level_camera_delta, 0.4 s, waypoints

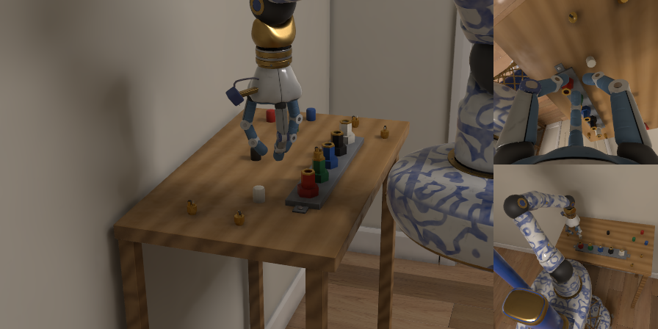R 33 515 1309, 0 100 1, -23 -1 97, 26, tips 0 -21 146, 19 10 147, -18 11 146. Base. Camera 625, -1 38 92, 100 3 0

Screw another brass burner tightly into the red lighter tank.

R460520450499412500499t500500500i501500500m500500500 B500500500
